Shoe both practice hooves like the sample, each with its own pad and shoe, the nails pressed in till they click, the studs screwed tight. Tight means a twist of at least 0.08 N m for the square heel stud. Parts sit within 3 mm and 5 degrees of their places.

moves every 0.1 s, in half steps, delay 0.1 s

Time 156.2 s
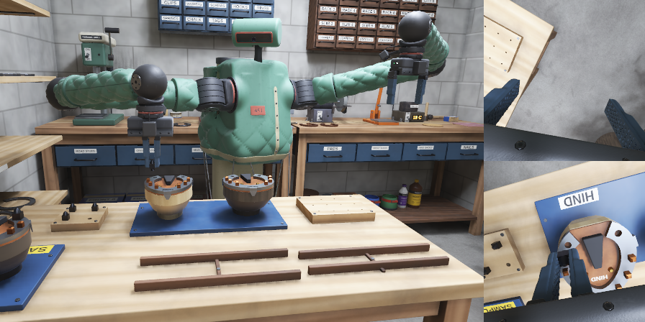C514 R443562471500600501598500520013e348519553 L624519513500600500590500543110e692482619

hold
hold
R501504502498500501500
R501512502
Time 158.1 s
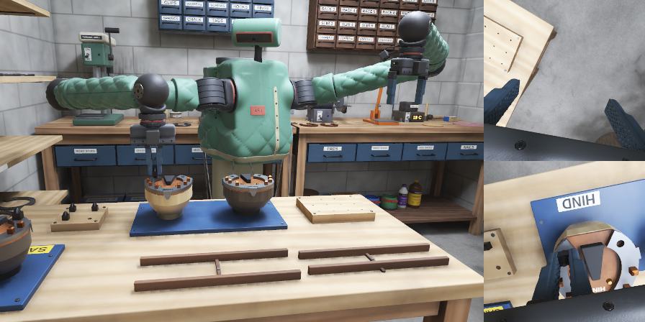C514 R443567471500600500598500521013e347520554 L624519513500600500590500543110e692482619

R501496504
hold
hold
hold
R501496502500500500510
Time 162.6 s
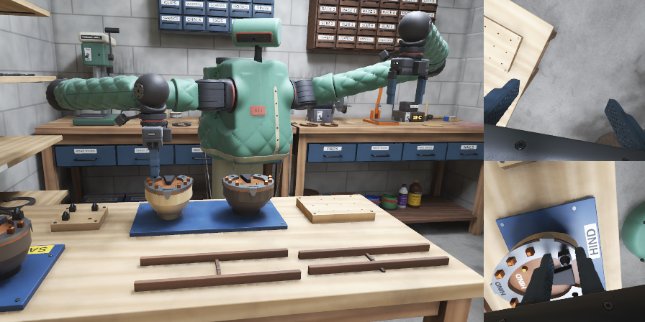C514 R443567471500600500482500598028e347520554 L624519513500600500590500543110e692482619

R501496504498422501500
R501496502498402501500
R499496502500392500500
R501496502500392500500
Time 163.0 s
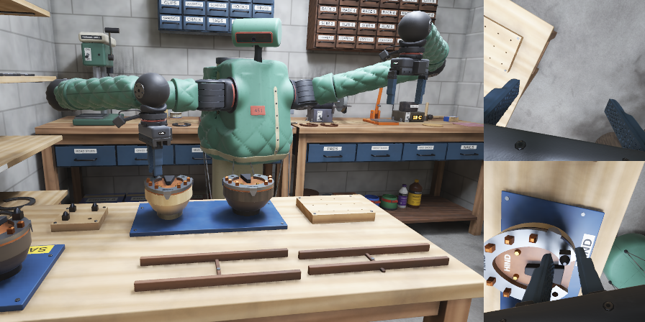C514 R443566471500600500429500570028e347520554 L624519513500600500590500543110e692482619

R501496502500390500500
R501498504500392500500
R501496504500390500500
R501496502500394500500
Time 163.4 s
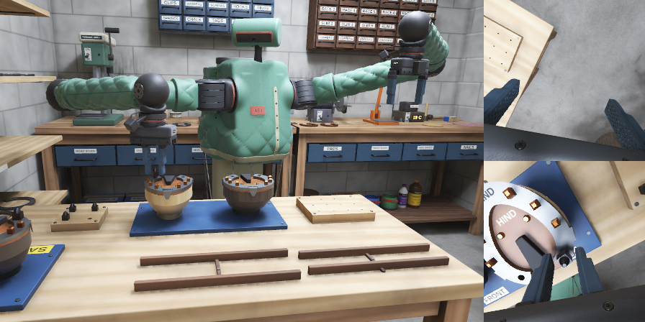C514 R443567471500600501400500497028e348520554 L624519513500600500590500543110e692482619

R501498502500390500500
R501496502499390498500
R501494504499392498500
R499496504498392501500
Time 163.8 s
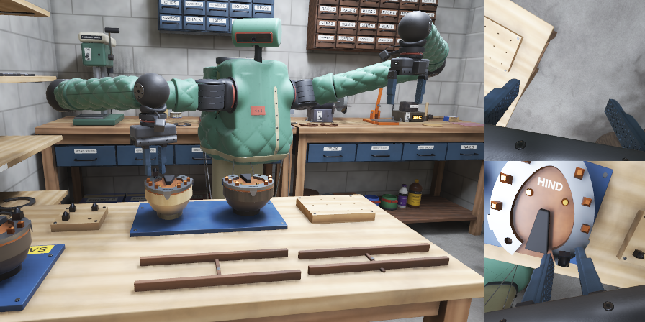C514 R443566471500600501434501425028e348520554 L624519513500600500590500543110e692482619

R501496502498392501500
R501496502500390500500
R501498502500392500500
R501498502500392500500
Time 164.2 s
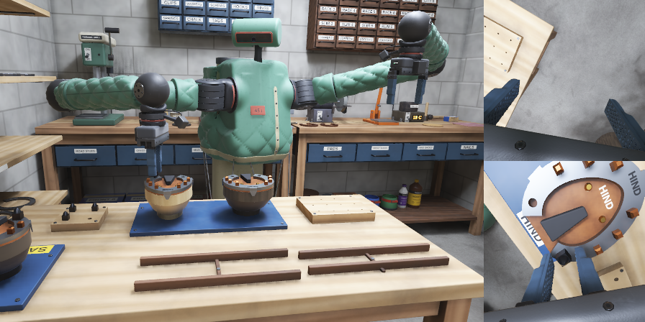C514 R443567471500600500510500400028e348520554 L624519513500600500590500543110e692482619

R501496504500392500500
R501496504500390500500
R501496502500392500500
R501496502500390500500
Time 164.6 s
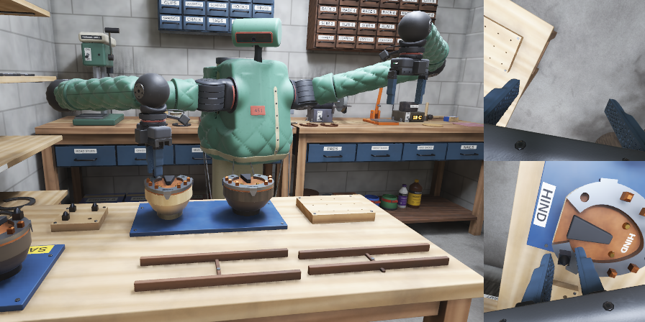C514 R443567471500600500579500439028e348520554 L624519513500600500590500543110e692482619

R501496504500398500500
R501496504500414500500
R501496502500436500500
R501496502500460500500
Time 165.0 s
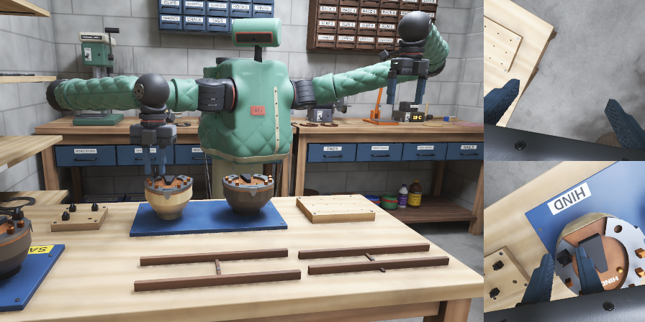C514 R443567471500600500600500504028e348521554 L624519513500600500590500543110e692482619

R501496502500480500488
hold
hold
hold
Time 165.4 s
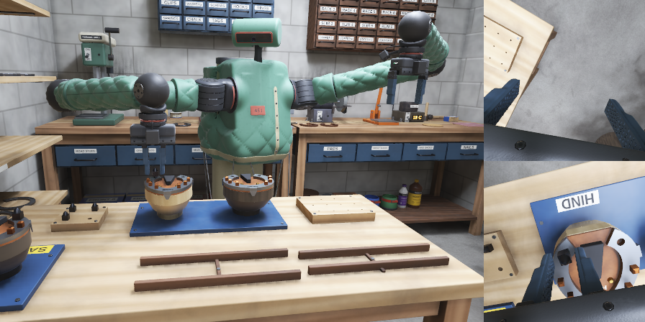C514 R443566471500600500598500517016e348521554 L624519513500600500590500543110e692482619

R501496504500512500500
R501496504500546500500
R501496502498580501500
R501498502498600501497
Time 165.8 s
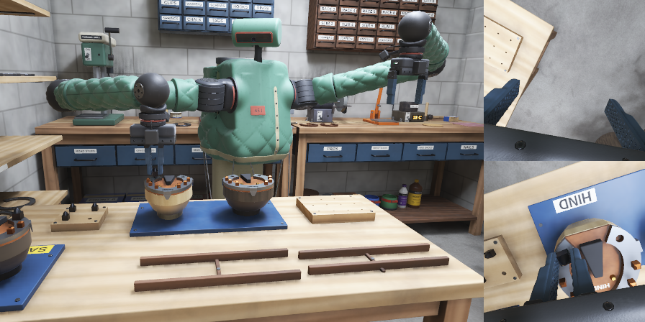C514 R443566471500600500600500494017e348521554 L624519513500600500590500543110e692482619

R501498502500606500509
R501496502500610500500
R501496502500612500500
R501496504500610500500e507500490
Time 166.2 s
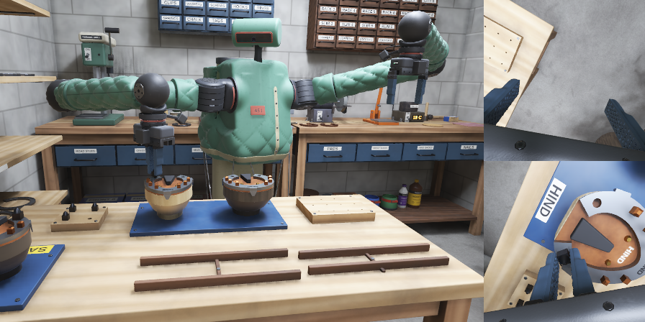C514 R443567471500600500566500425016e348521554 L624519513500600500590500543110e692482619

R501496504500612500500
R501496504500610500500
R501496502500610500500
R501496502500610500500
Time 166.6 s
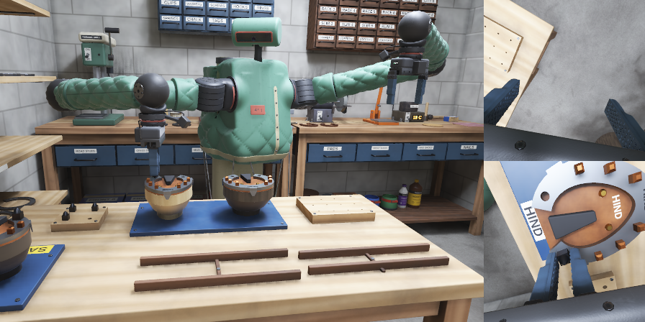C514 R443567471500600501489501401016e348520554 L624519513500600500590500543110e692482619

R501498502498610501500
R501498502498610501500
R501496502500612500500
R501496502500614500500
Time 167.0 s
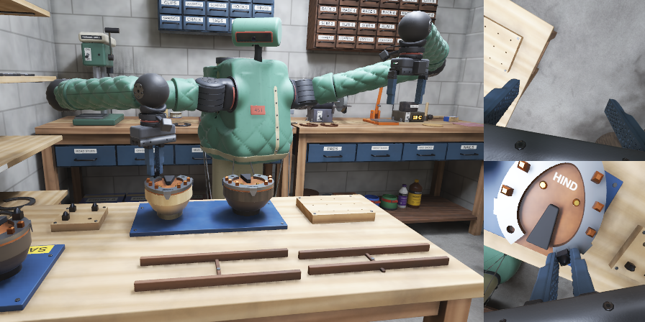C514 R443567471500600500420500441016e347520554 L624519513500600500590500543110e692482619

R501496502500610500500
R501496502500610500500
R501496502501610502500
R501496502501610502500
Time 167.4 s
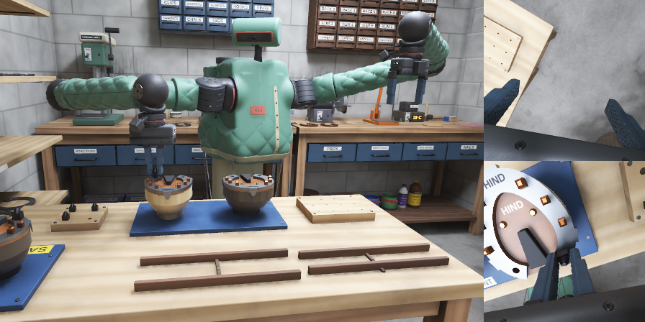C514 R443567471501600500402501519016e347520554 L624519513500600500590500543110e692482619

R501498502500612500500
R501498504498612501500
R501496504500602500500
R501496504500586500500
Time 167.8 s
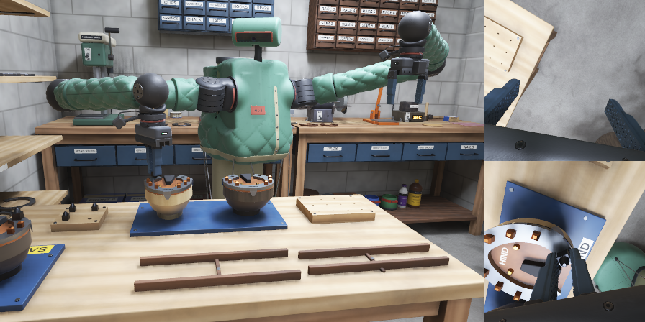C514 R443567471500600500447501585016e347520554 L624519513500600500590500543110e692482619

R501496502500562500500
R501496502500530500500
hold
hold
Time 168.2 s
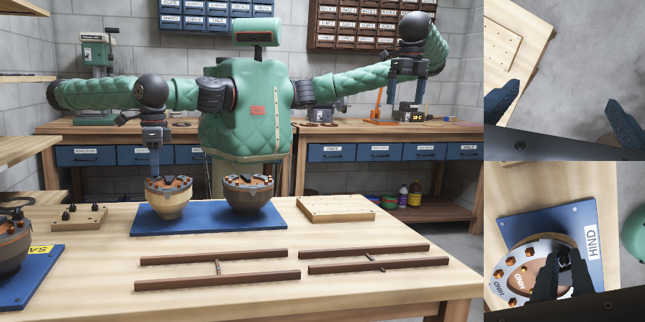C514 R443567471501600500482500598016e347520554 L624519513500600500590500543110e692482619

R501496502500500500512
hold
hold
hold
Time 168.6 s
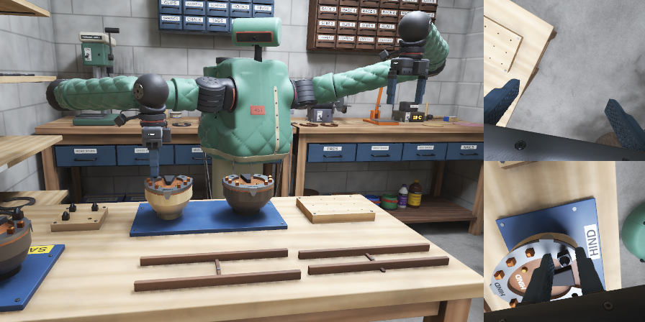C514 R443567471501600500482500598028e347520554 L624519513500600500590500543110e692482619

R501496504500498500500
R501496504500470500500
R501496504499434502500
R501496502499410502500
R501496502500396500500
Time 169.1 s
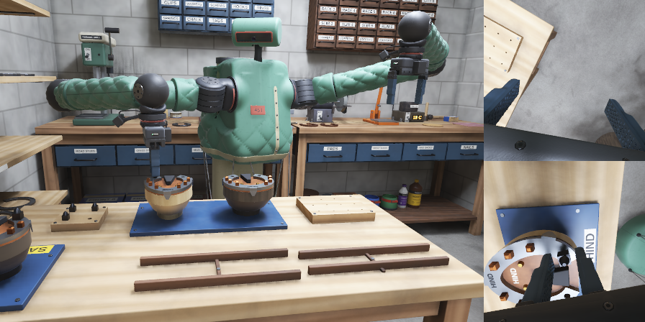C514 R443567471500600500451500587028e348520554 L624519513500600500590500543110e692482619

R501498502500394500500
R501498504500392500500
R501496504500392500500
R501496502500392500500
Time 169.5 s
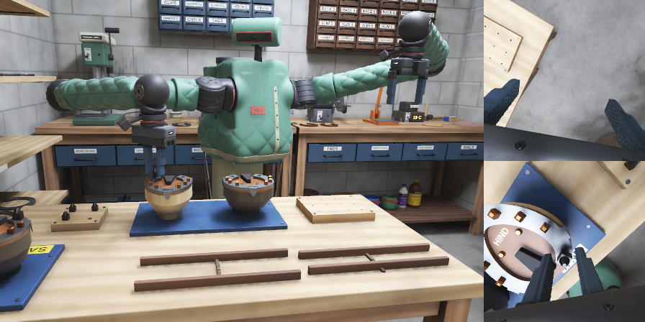C514 R443567471500600500404500527028e348521554 L624519513500600500590500543110e692482619

R501496502500390500500
R501496504500390500500
R501496504499392498500
R501496502499392498500
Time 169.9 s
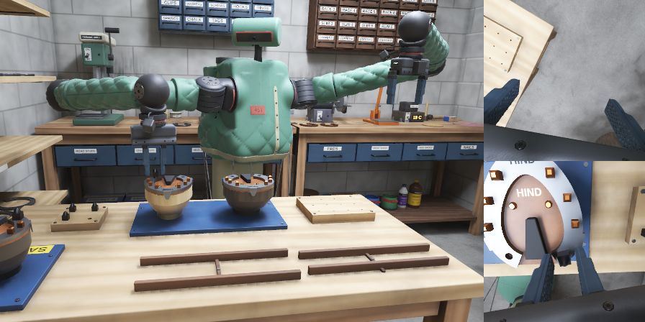C514 R443567471500600500414500448028e347521554 L624519513500600500590500543110e692482619

R501496502500390500500
R501496502500392500500
R501496502500392500500
R501496504498392501500
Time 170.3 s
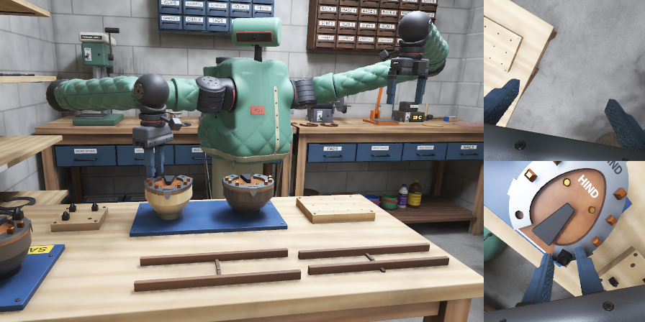C514 R443567471500600501480501402028e348521554 L624519513500600500590500543110e692482619

R501496504500392500500
R501496502500394500500
R501498502500390500500
R501498504500392500500
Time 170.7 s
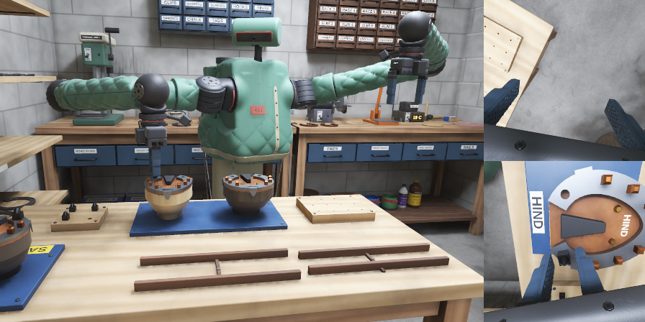C514 R443567471500600500549500413028e348521554 L624519513500600500590500543110e692482619

R501496504500392500500
R501494502500392500500
R501496502500406500500
R501498502500424500500
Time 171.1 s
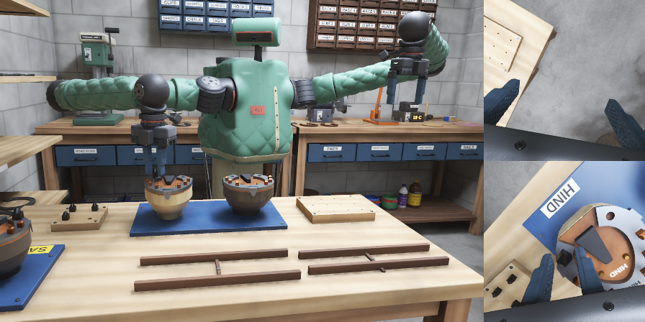C514 R443567471500600500599500483028e348521554 L624519513500600500590500543110e692482619

R501496504500448500500
R501496504500470500488
hold
hold
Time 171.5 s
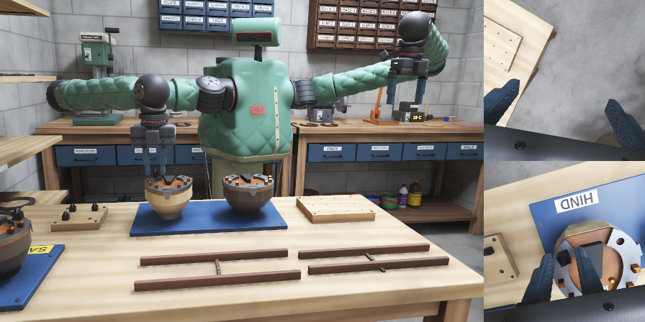C514 R443567471500600500598500517026e348521554 L624519513500600500590500543110e692482619

R501496502500500500500
R501496502500502500500
R501496502500530500500
R501496502498564501497
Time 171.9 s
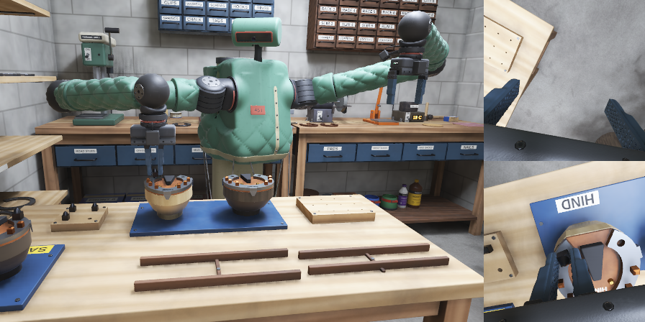C514 R443567471500600501599500517016e348521553 L624519513500600500590500543110e692482619

R501496502498590501509
R501496504500604500500
R501496504500608500500
R501496502500610500500
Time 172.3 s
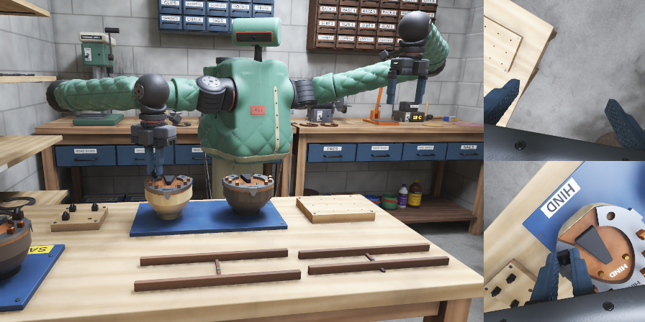C514 R443567471500600500585500448016e348521554 L624519513500600500590500543110e692482619

R501496502500612500500
R501496502500608500500
R501496502498610501500
R501496502498612501500
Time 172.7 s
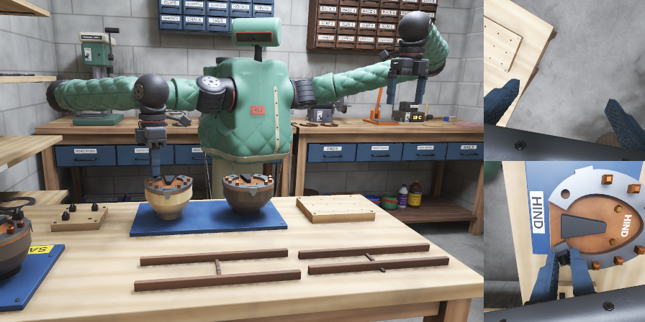C514 R443567471500600501521501402016e348521554 L624519513500600500590500543110e692482619

R501498504500612500500
R501498504500612500500
R501496502500610500500
R501496502500610500500
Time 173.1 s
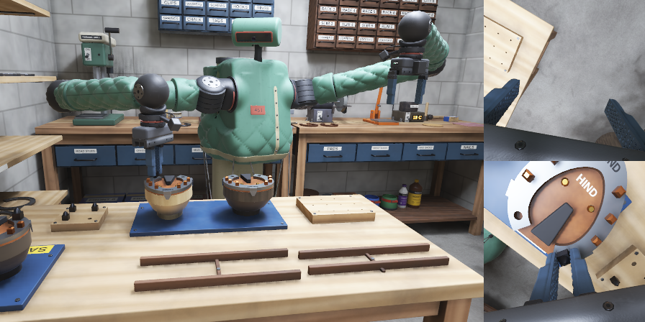C514 R443567471500600500441500419016e347521554 L624519513500600500590500543110e692482619

R501496502500612500500
R501496502498610501500e505500490 Le495504489
R501496502498608501500
R501496502498626501500
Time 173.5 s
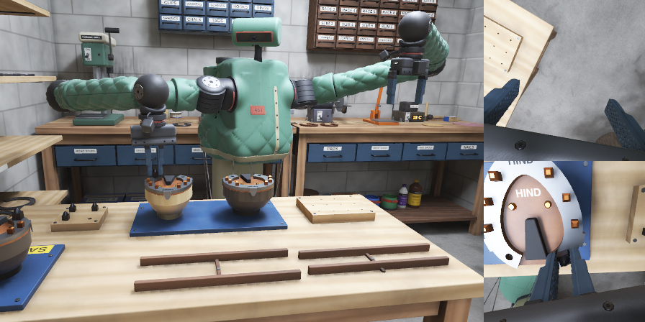C514 R443567471500600500402500480016e347520554 L624519513500600500590500543110e692482619

R501498504500626500500
R501498504500616500500
R501496504500610500500
R501496502500608500500
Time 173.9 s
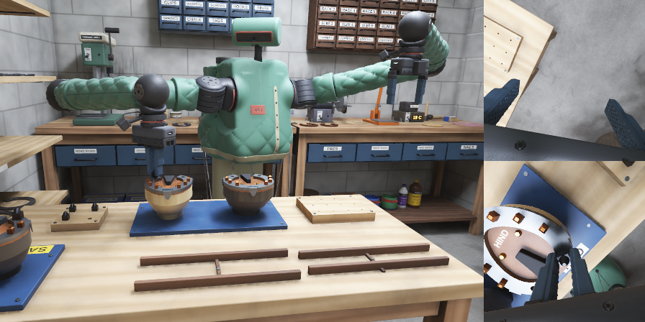C514 R443567471500600499425500566016e347520554 L624519513500600500590500543110e692482619

R501496502500594500500
R501496502500578500500
R501496502500548500500
hold
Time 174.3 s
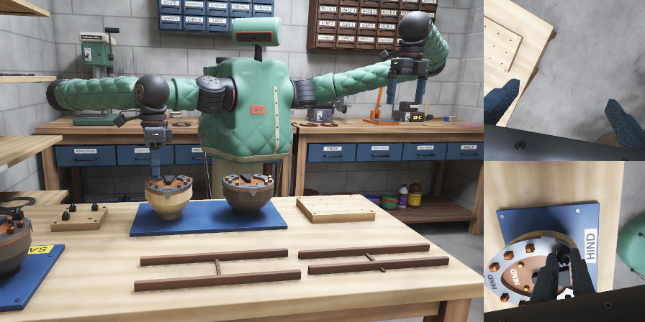C514 R443567471500600500479500598016e347520554 L624519513500600500590500543110e692482619

hold
R501496502500500500512
hold
hold
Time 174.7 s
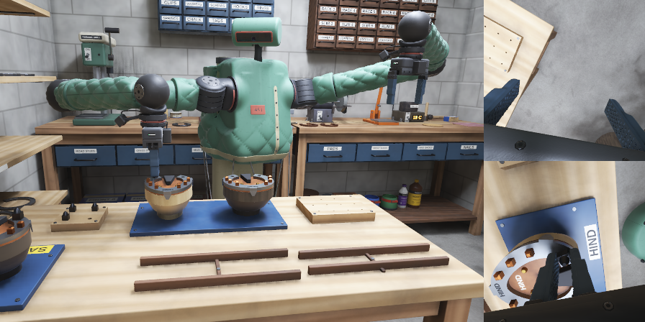C514 R443567471500600500483500599017e348520554 L624519513500600500590500543110e692482619

hold
R501496504500498500500
R501496504500470500500
R501496504500434500500
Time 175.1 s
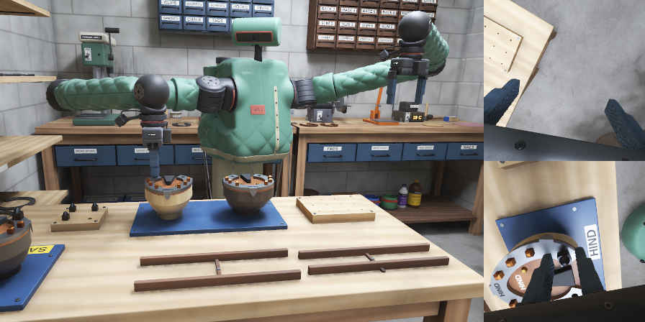C514 R443567471500600500474500597028e348520554 L624519513500600500590500543110e692482619

R501498502500410500500
R501498502500396500500
R501496504500392500500
R501496504500392500500
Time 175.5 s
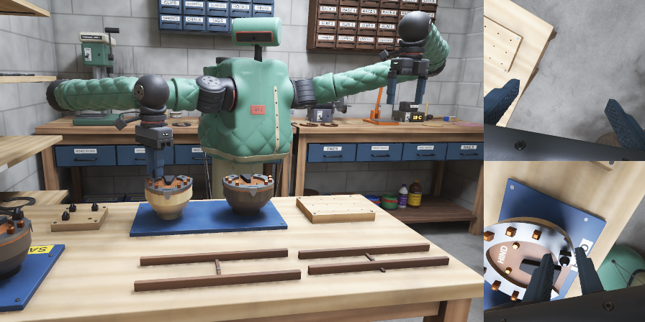C514 R443567471500600500416500554028e348521554 L624519513500600500590500543110e692482619

R501496502500392500500
R501496502499394498500
R501496504499394498500
R499496504498390501500
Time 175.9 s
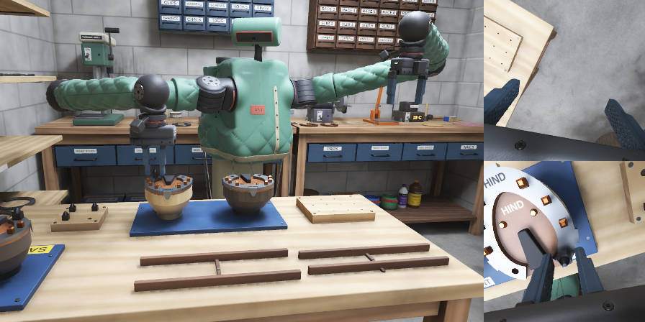C514 R443567471500600501403500477028e348521554 L624519513500600500590500543110e692482619

R501496502498390501500
R501496502500392500500
R501496502500392500500
R501496502500392500500
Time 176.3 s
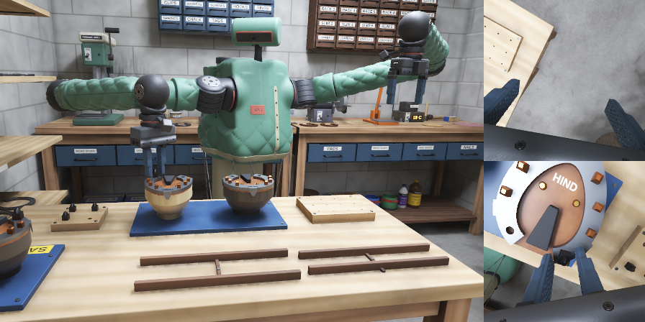C514 R443567471500600500450500414028e348521554 L624519513500600500590500543110e692482619

R501496504500390500500
R501496504500390500500
R501496502500390500500
R501496502500392500500
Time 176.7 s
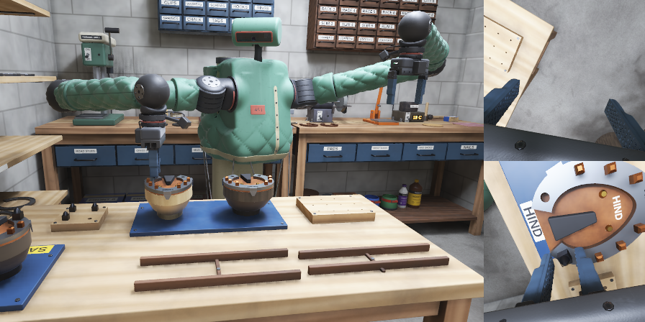C514 R443567471500600500529500404028e348521554 L624519513500600500590500543110e692482619

R501496502500392500500
R501498504500390500500
R501498504500390500500
R501496502500392500500
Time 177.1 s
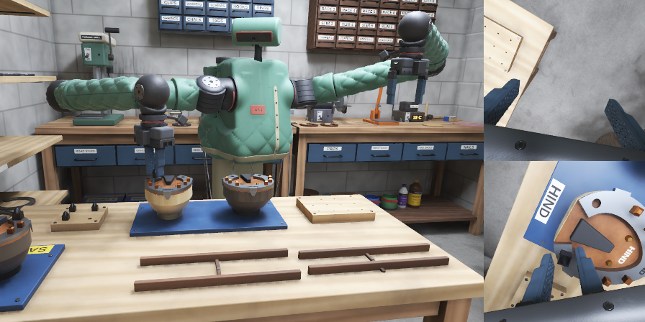C514 R443567471500600500589500455028e348521554 L624519513500600500590500543110e692482619

R501494502500404500500
R501496502500424500500
R501496504500448500500
R501496504500472500488
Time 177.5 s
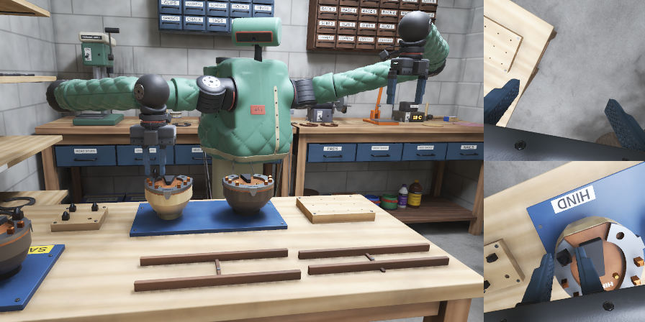C514 R443567471500600500599500511028e348521554 L624519513500600500590500543110e692482619

R501496502500486500500
R499498502
hold
R501496504500504500500
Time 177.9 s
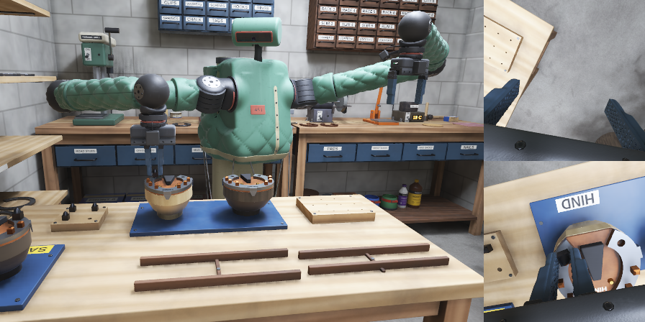C514 R443567471500600500598500518016e348521554 L624519513500600500590500543110e692482619

R501496502500530500500
R501496502500566500500
R501496502500592500500
R501496502498604501497
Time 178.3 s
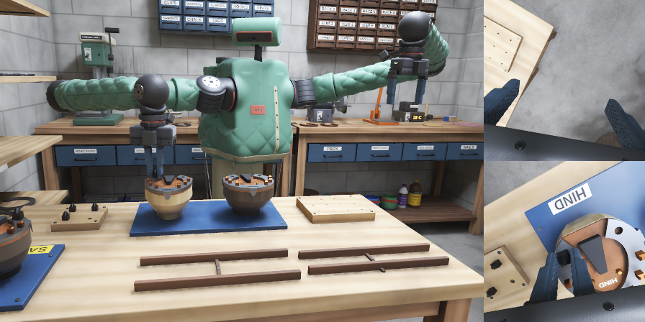C514 R443567471500600501597500475016e348521554 L624519513500600500590500543110e692482619

R501496504498608501509
R501496504500610500500
R501496502500612500500
R501498502500612500500e505506488
